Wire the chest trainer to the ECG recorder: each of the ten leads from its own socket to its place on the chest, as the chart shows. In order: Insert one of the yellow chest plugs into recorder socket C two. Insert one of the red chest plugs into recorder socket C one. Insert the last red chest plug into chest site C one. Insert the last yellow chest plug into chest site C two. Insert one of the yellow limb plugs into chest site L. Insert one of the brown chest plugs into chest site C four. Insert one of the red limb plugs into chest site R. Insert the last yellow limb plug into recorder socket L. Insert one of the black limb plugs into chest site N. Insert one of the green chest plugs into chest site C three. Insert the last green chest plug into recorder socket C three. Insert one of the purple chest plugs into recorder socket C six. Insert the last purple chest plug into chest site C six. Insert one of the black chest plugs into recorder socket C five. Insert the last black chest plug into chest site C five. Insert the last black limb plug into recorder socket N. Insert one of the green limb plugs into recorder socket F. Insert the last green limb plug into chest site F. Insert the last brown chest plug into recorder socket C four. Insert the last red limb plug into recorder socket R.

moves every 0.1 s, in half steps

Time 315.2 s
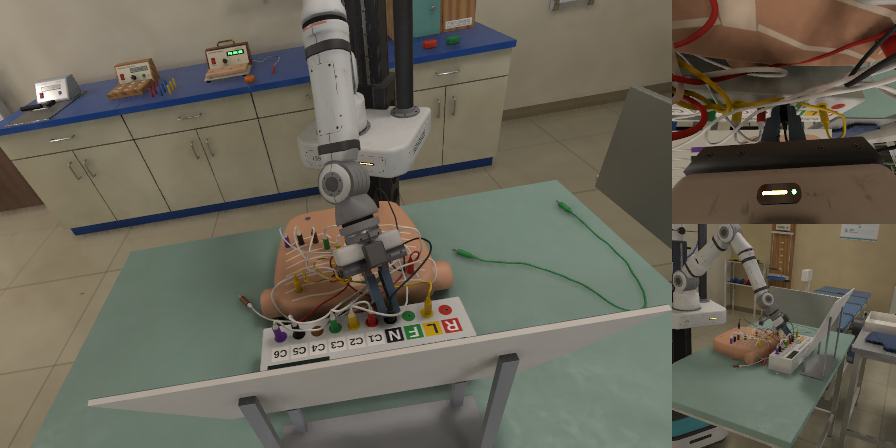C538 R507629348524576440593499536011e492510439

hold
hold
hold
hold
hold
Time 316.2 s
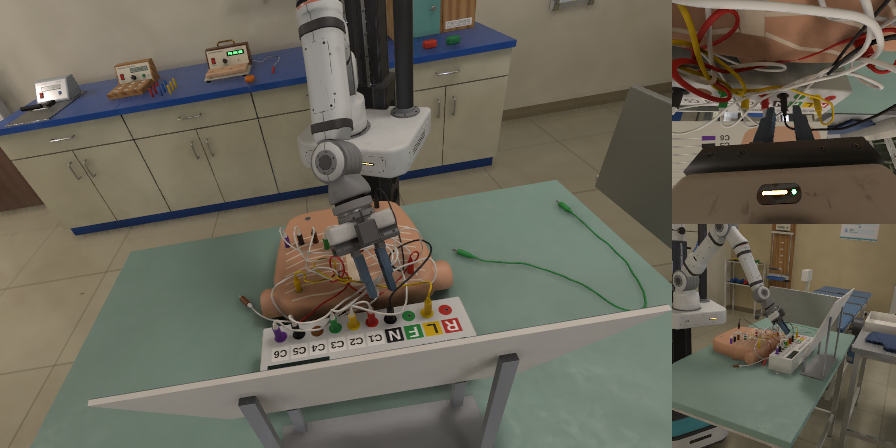C538 R505620355524576440593499536025e491503446

R488418568502494494500
R508428566504488484500
R535454553511478474500
R561474540519466465500
R577490532527458465500
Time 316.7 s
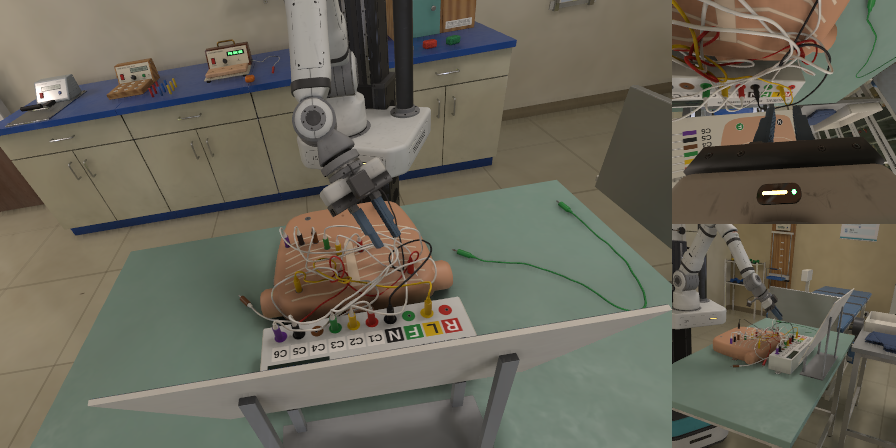C538 R512606369548574453583478551025e487493459

R581498530535454469500
R581500530539452479500
R579500528544450491500
R577500528544450503500
R575502528542450515500
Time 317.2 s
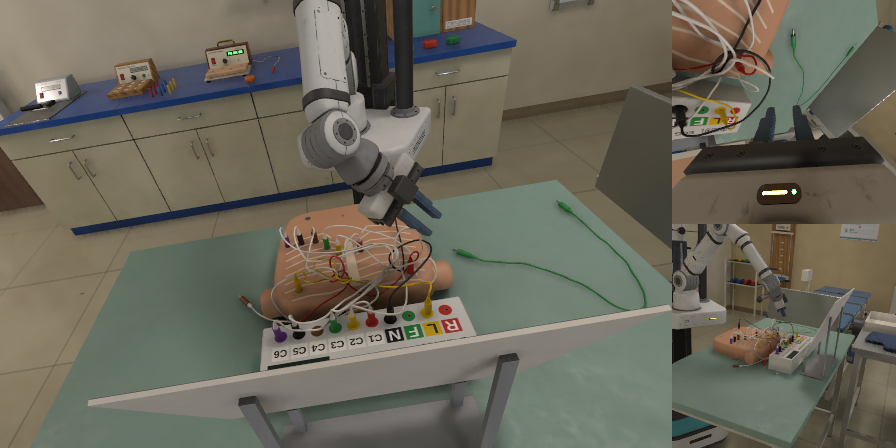C538 R532606377564577505555450566025e491502448

R571504526539452527500
R567504524537454535500
R563506522531460543500
R561510520527464549500
R557512521521468555500
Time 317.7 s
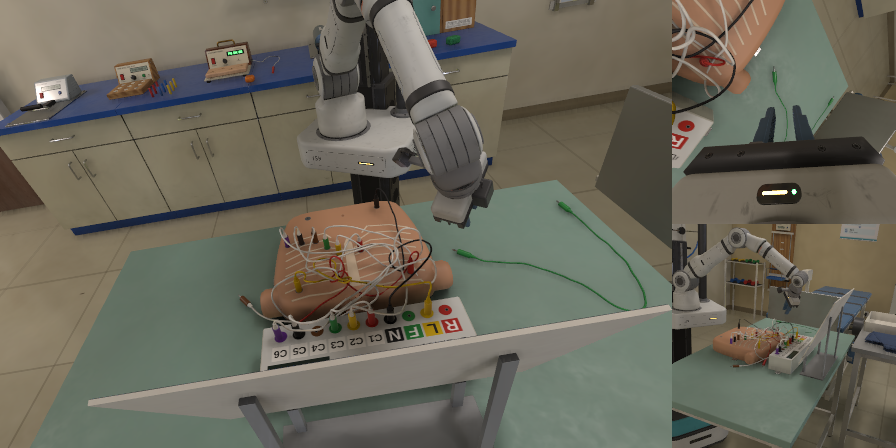C538 R548607383524586546549449570025e509515437

R555516521518472560500
R550520519510476562500
R546524519506480564500
R544528517500484566500
R542534517496488566500
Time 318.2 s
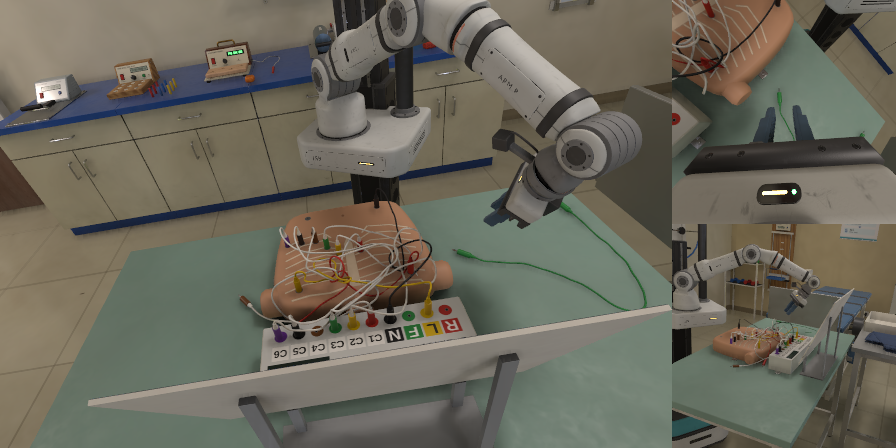C538 R560613387467580550558475578025e533534434

R538546517492490562500
R528558517491494556500
R510578516495498538500
R492592514501502520500
R482582512
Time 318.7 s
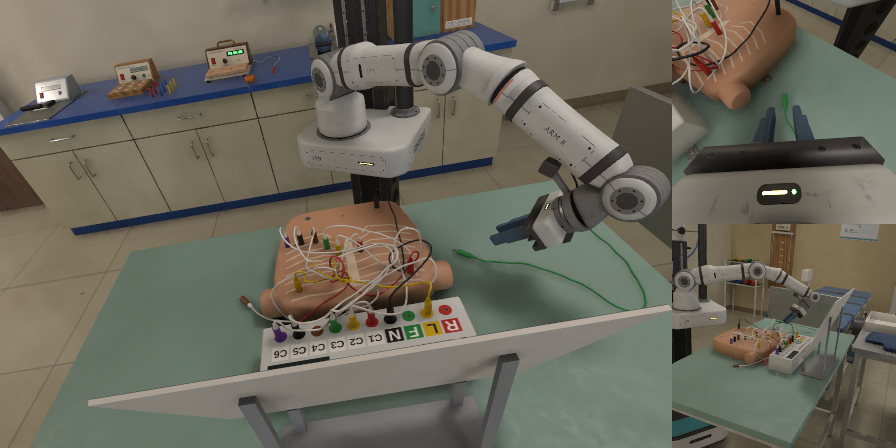C538 R563631391439564546561500580025e548557434

R484562512502500502500
R492532508
hold
hold
R500500500
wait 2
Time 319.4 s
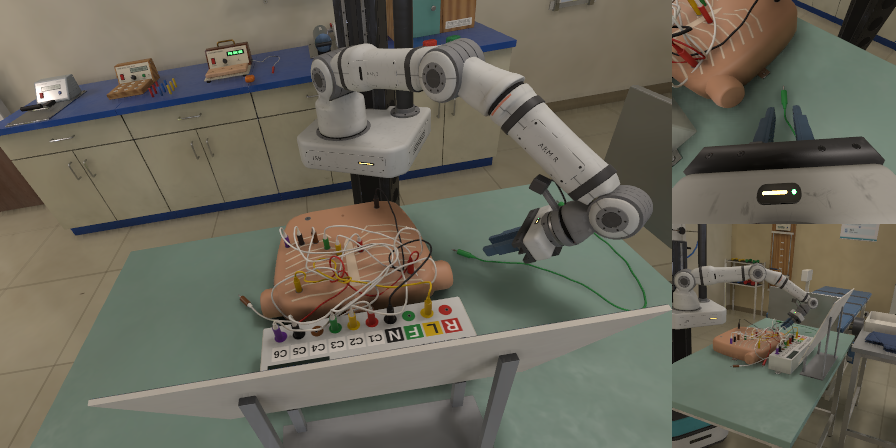C538 R562637392439564547560499580025e548560433

R478508517
R459520533
R451532539
R459540533
R474536519
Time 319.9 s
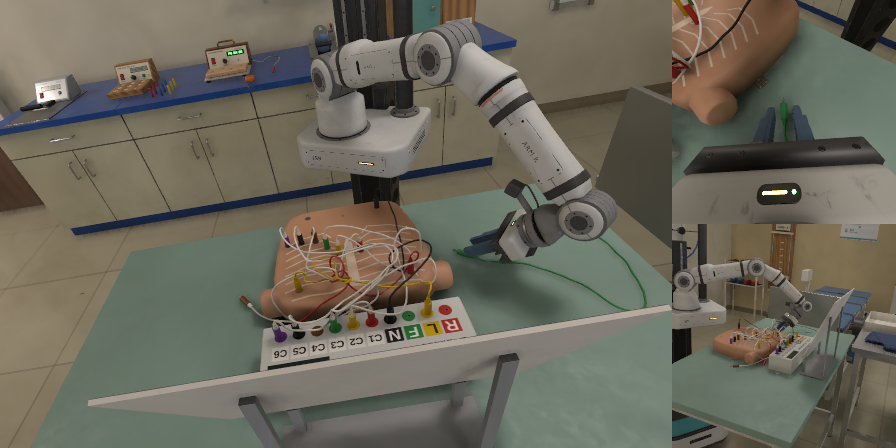C538 R553644399439564547560499580025e546552433

R488524508
R498514502
R500510502
R500506500
hold
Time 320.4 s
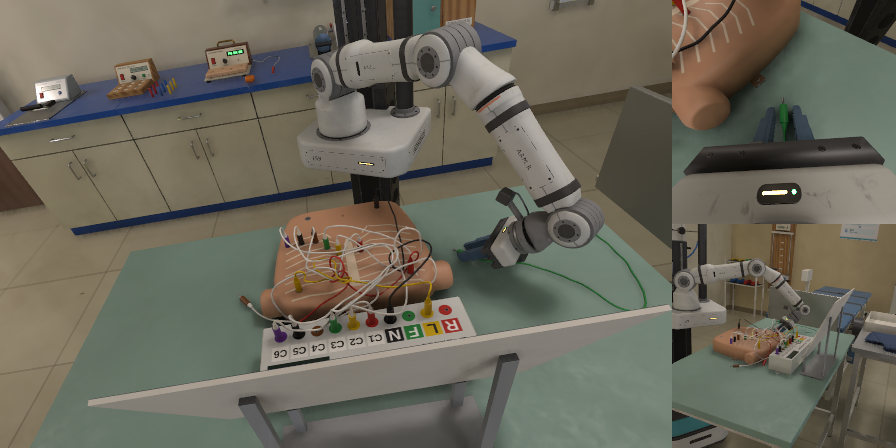C538 R552648400439564547560499580025e545553433

hold
R500502500500500500476
hold
hold
hold
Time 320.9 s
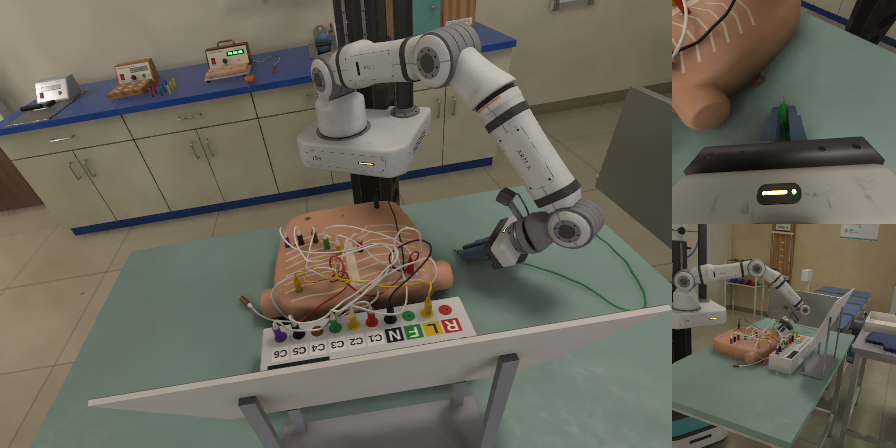C538 R552648400439564547560500580012e545553433

hold
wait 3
R500480500
R500454502
R500420500
R498400498500502498500
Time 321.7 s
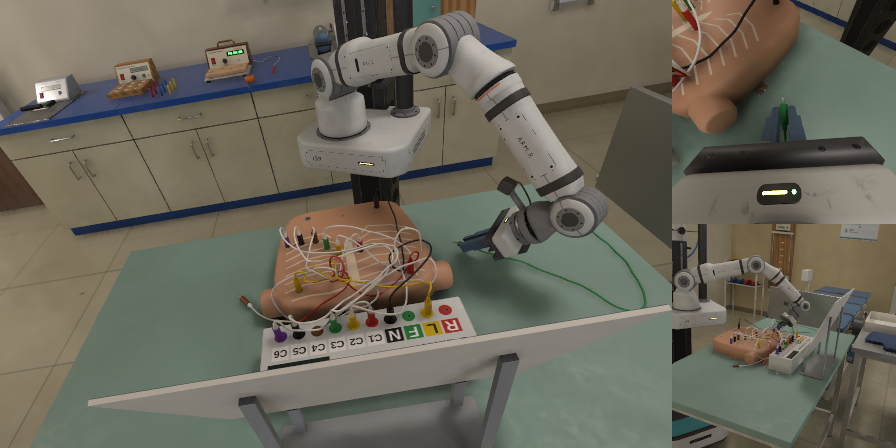C538 R552639400439564547560500580011e544547434

R494390488498506484500
R485392478493510468500
R477406469489514452500
R473422465485518444500
R471436461481520442500
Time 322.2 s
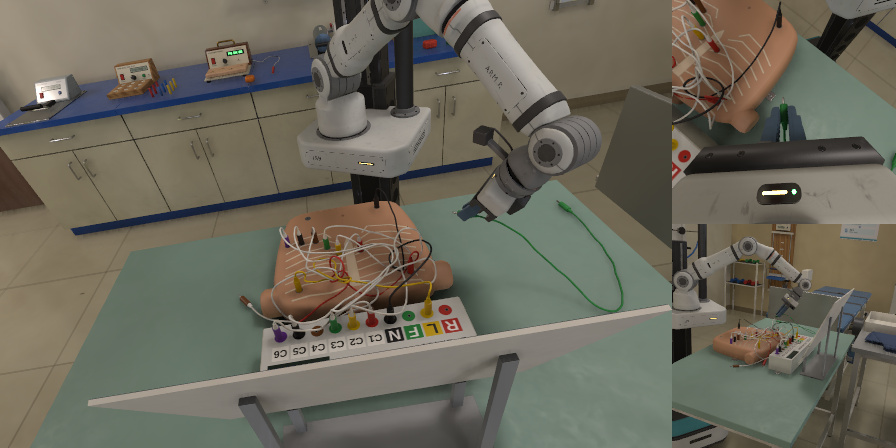C538 R548615394466582546565486574011e529522439

R467444457475520445500
R463452453471522447500
R461458451467524449500
R457464447463526453500
R453472443459528457500
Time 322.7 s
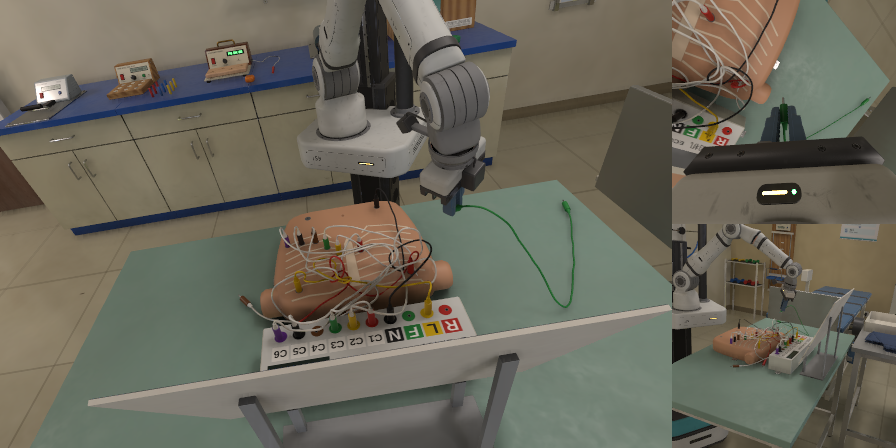C538 R539603382516596523570473566011e508503448

R448480437457530463500
R446488431455532469500
R446492429451534477500
R446494427450536485500
R448494427450536493500
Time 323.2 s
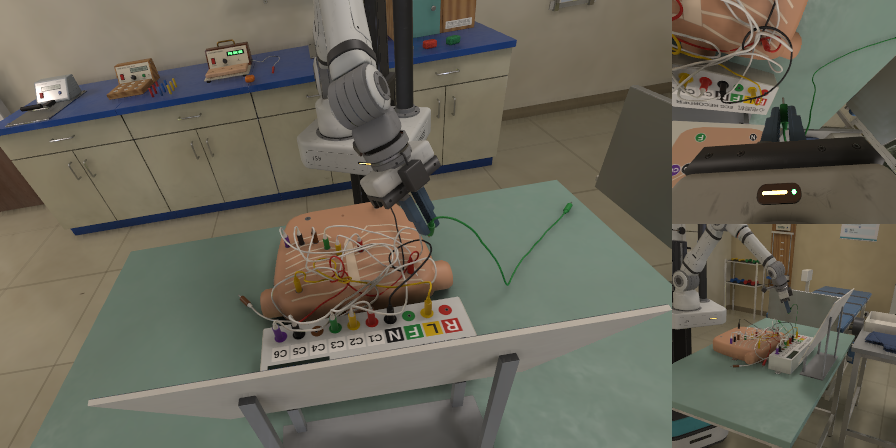C538 R525600365540589476581479555011e495496455

R452496427452536501500
R458508435460532507500
R469522449468526511500
R481540468482518508500
R494554486492510504500
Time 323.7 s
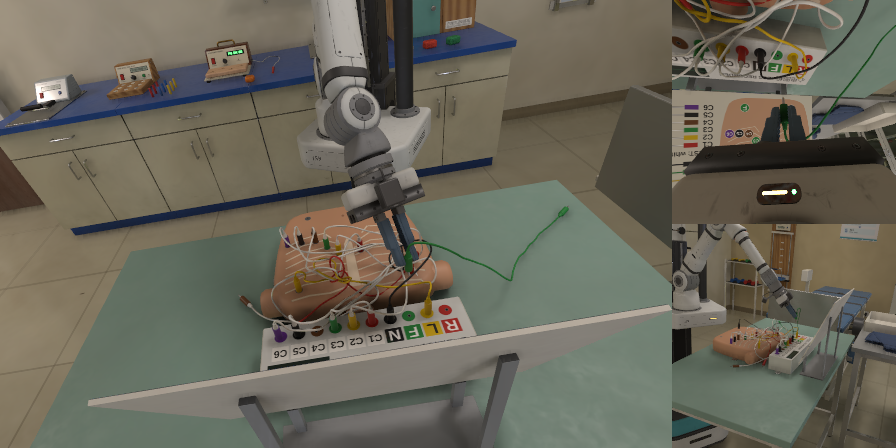C538 R515603350525577442593497537011e495497454

R500560496
R502564500498500502500
R502562500
R502558500
R500546500500500500500
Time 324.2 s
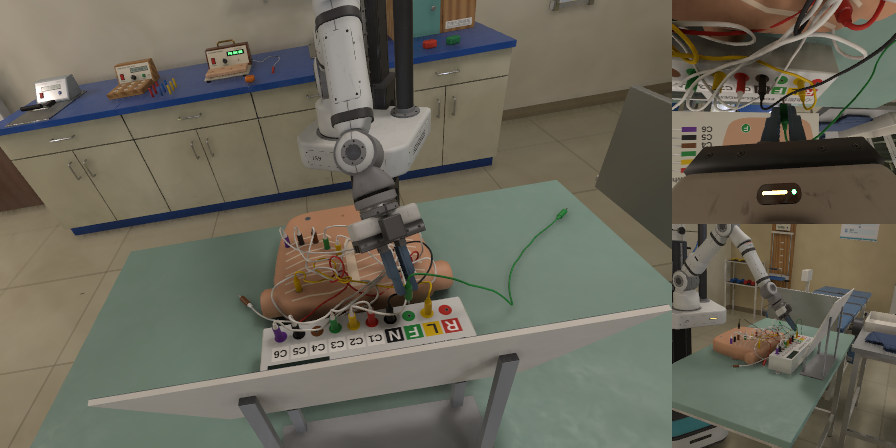C538 R515619350524576440594499535011e496504445

R500534500
R500518500
hold
hold
hold
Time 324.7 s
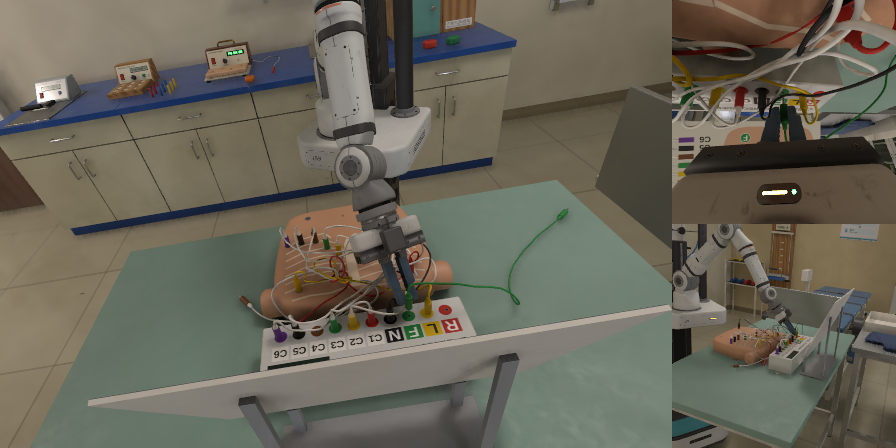C538 R515623350523576440594499535011e496506443

hold
hold
hold
hold
R502504498
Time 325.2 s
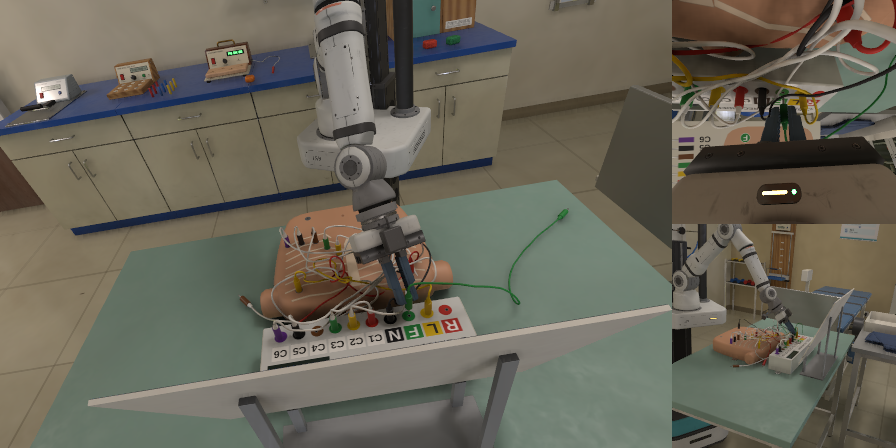C538 R515623350523576440594499535011e496506443

R502510496
R502512498
R500512500
R500510500
R500512500
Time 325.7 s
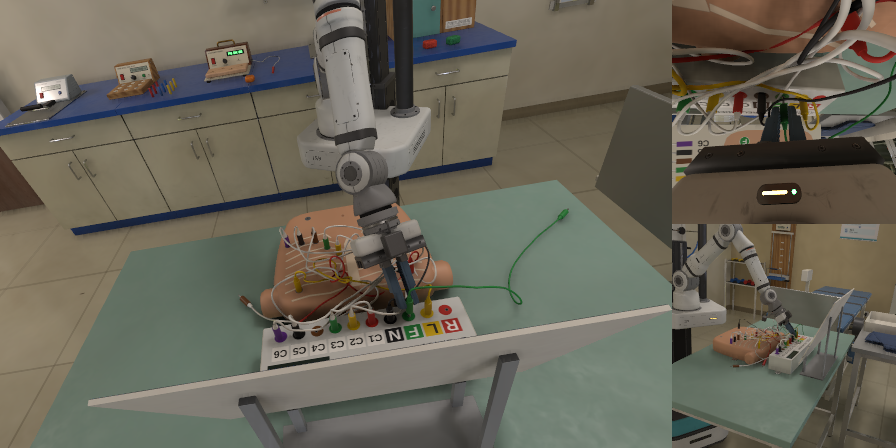C538 R515626349523576440594499535011e496508441

R500512500
R500516500
R500520500
R502526498
R502530498
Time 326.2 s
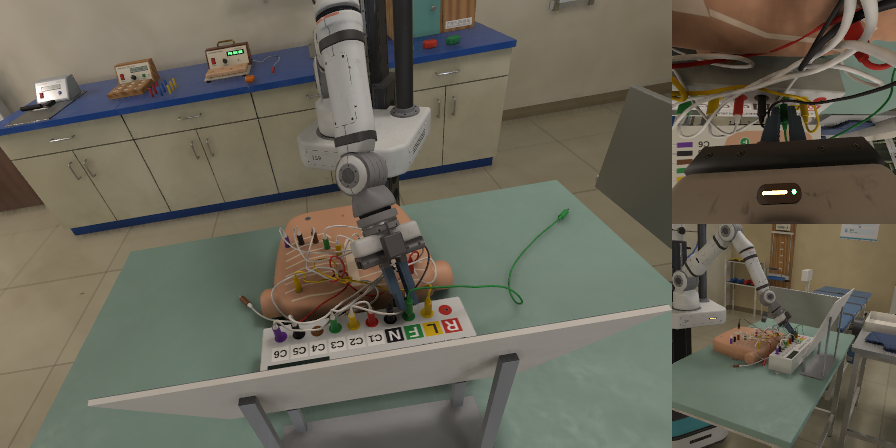C538 R515627350524576439594499535011e496509440

R502524498
R502524500
R502526500
hold
R500502498500500500500
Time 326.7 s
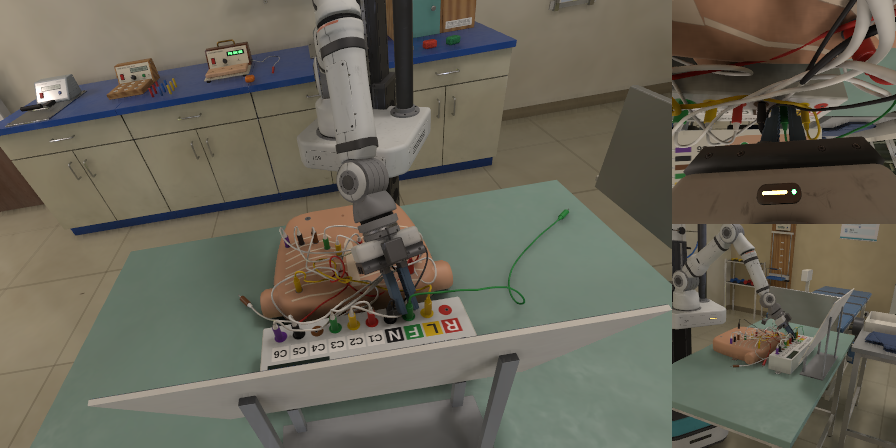C538 R515629349524575439594499535011e496510439

R500502498502500502500
hold
hold
hold
hold
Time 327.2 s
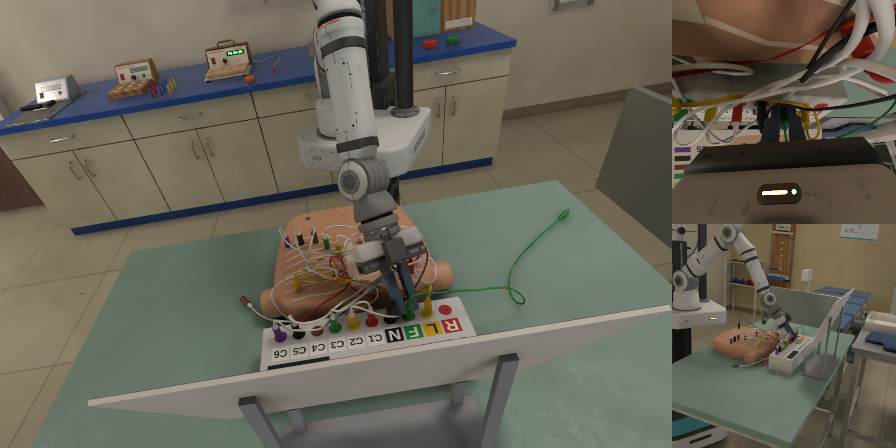C538 R515629349523576439594500535011e497510440

R500500500
hold
hold
hold
R500500500500500500513
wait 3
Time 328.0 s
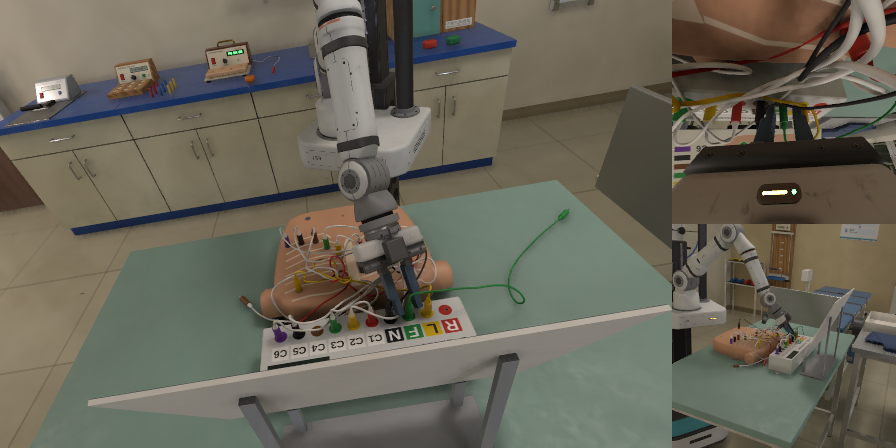C538 R516629349523576439594500535024e497510440

hold
R496492508502500500500
R491474522
R483448542
R478422561
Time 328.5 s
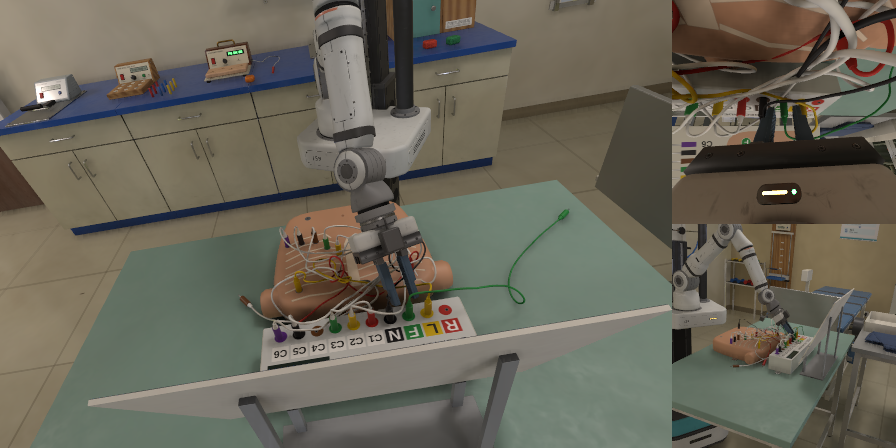C538 R514624353523576440594500535024e496505444

R484416568502502494500
R498426568506504486500
R526448561509508476500
R553466555515512464500
R573482548521514455500
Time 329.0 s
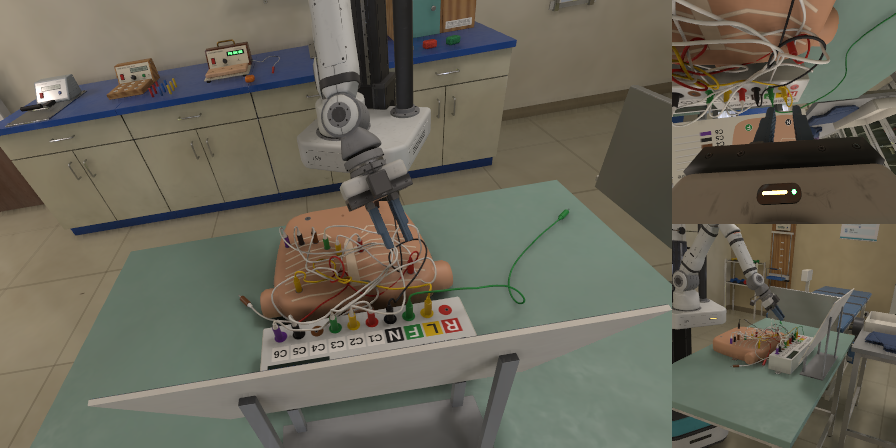C538 R516608370532575442594483530024e494492462

R581492544527514451500
R585496540531514451500
R587498540535514453500
R587498540541512457500
R587498540543510459500
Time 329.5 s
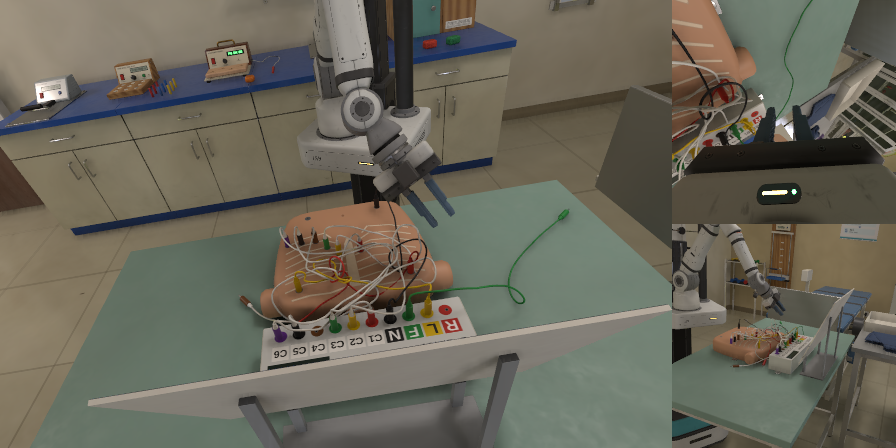C538 R537606380555572458581442507024e497491462

R587498540547508463500
R589500540549506467500
R589500542551504473500
R587500542553504477500
R587502540556502481500
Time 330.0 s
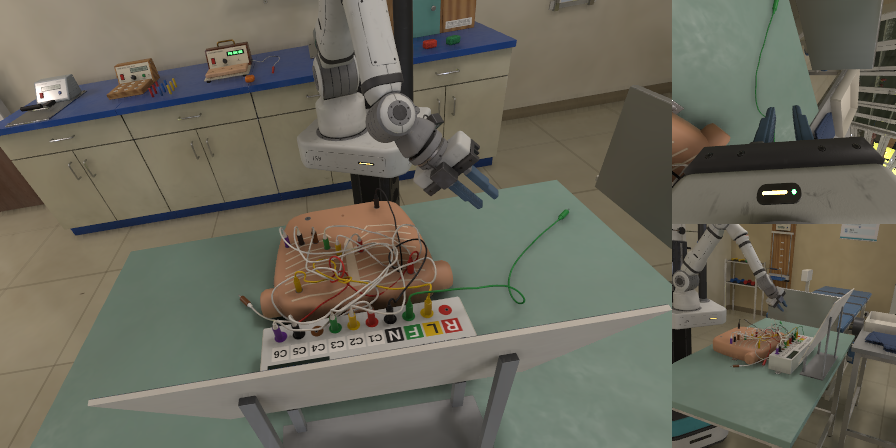C538 R560606391572567485562427472024e503495458

R587504540558500487500
R585508540558500493500
R583510540558500499500
R581514538558498507500
R581518538558498513500
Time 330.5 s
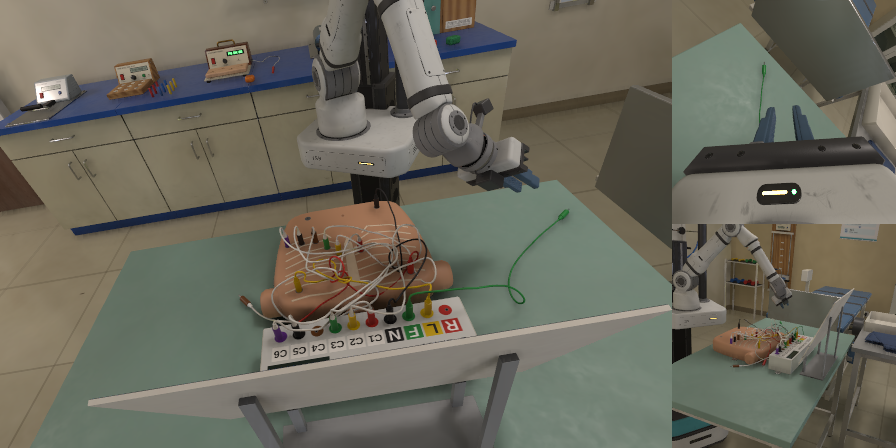C538 R581608401575564519560448439024e514504450

R581524538556498517500
R579530538553498523500
R577542536547496527500
R573558536543496531500
R559576531531498523500
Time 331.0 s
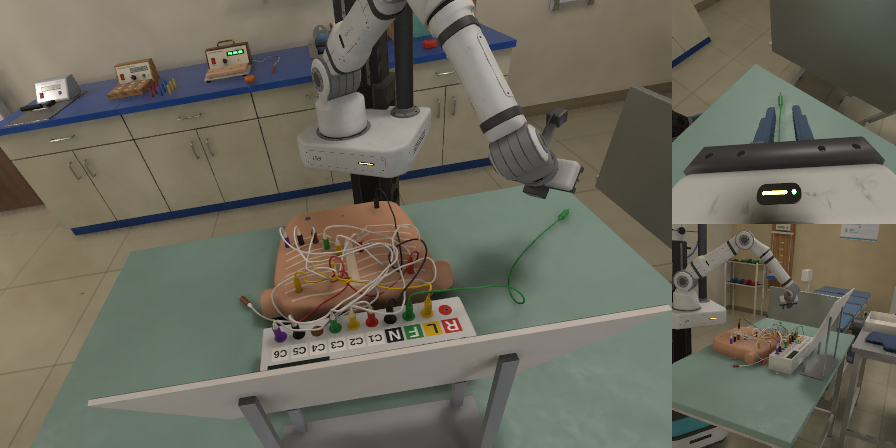C538 R601618411560563549568493427024e531520442

R537592523514500512500
R520588517
R514570516
R512544512
R504520506
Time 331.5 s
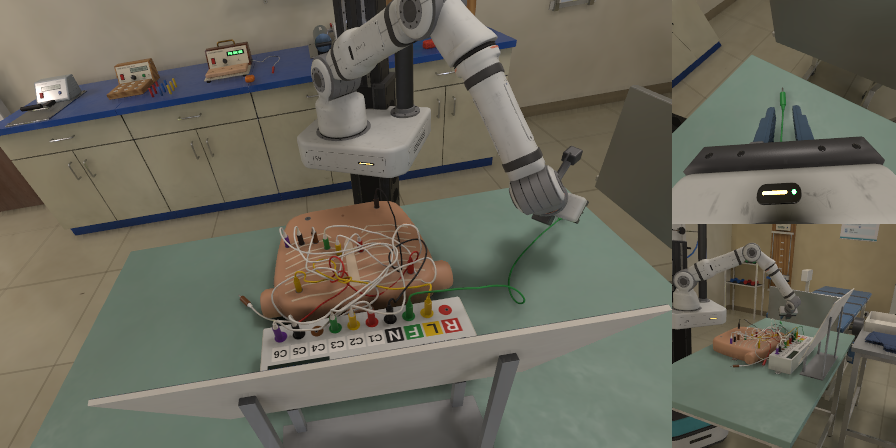C538 R608637415556563554569501427024e539533438

hold
hold
hold
R504500502
R519508520500502502500
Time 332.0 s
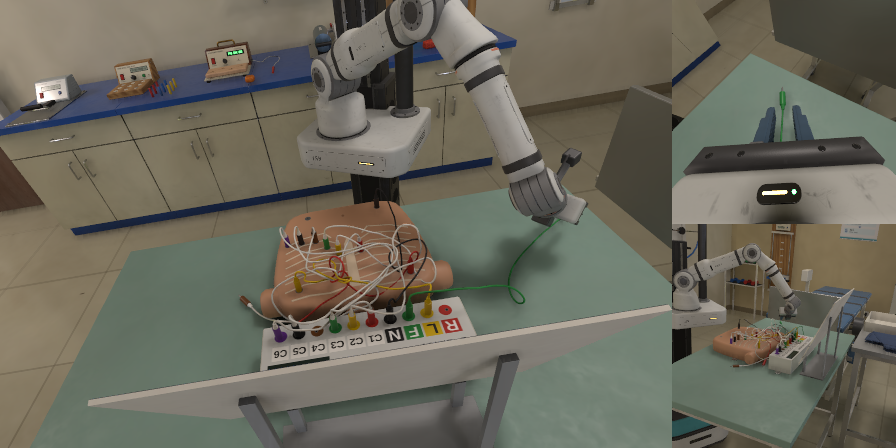C538 R608637416556563553568501427024e539533438

R535520537
R539534543500504500500
R533542535498504500500
R521536521
R510522510500502500500
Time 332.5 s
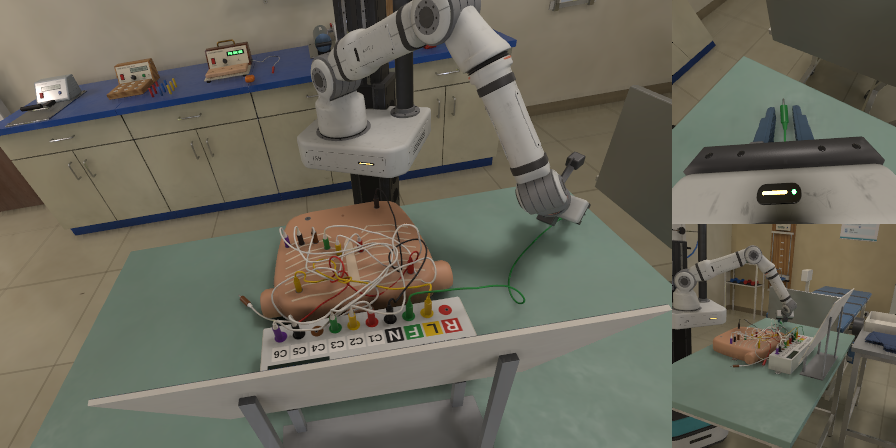C538 R616646424557564551566501425024e546536440

R502514502
R500508500
R500506500
hold
hold
R500500500
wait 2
R500500500500500500476
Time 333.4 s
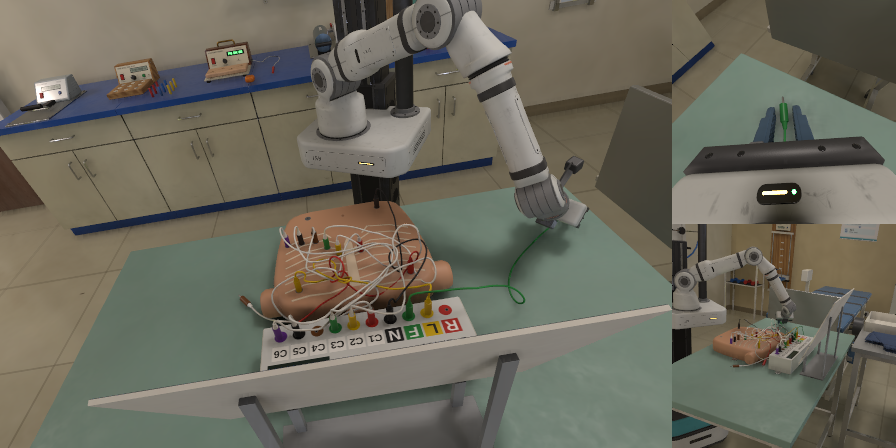C538 R616648424557564551566501425024e546538440

hold
hold
hold
hold
hold
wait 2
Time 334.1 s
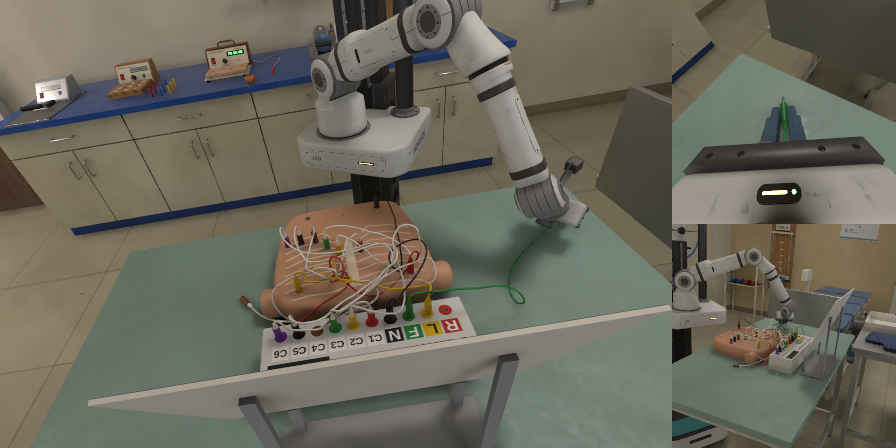C538 R616648424558564551566501425011e546538440

R500478502
R500450502
R500414500
R498394500498498498500
R490378500490492492500
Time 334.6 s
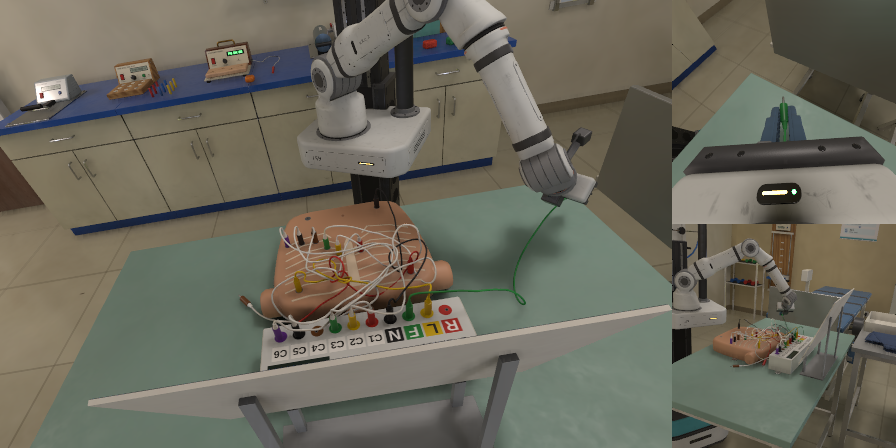C538 R616630424558564551567499425011e543527444

R478372503482486486500
R470372505471480479500
R466376505465478475500
R462380505461476475500
R460382505457476475500
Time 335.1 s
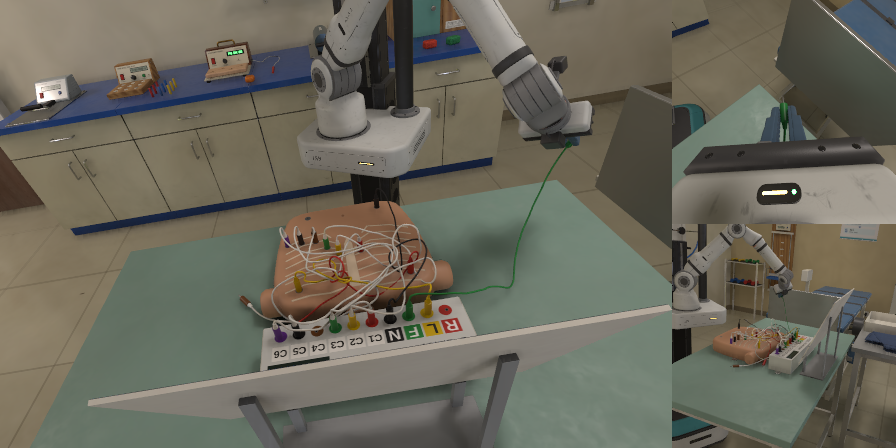C538 R607598425562566543575466443011e530504458

R460386505453474473500
R458388503453474473500
R454392503451474475500
R448398503449476477500
R438404504447478479500
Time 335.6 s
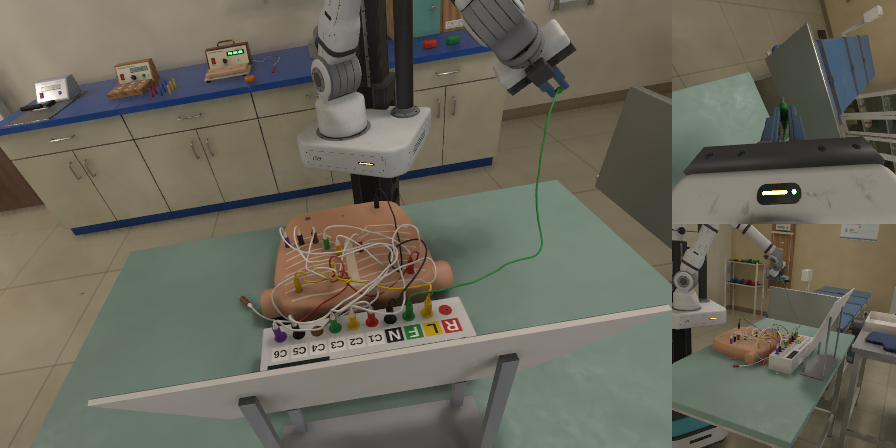C538 R595570426570566528571432483011e513487476

R430412502448478481500
R416422500446480483500
R406434500446482487500
R392450503448488491500
R382464503450492497500
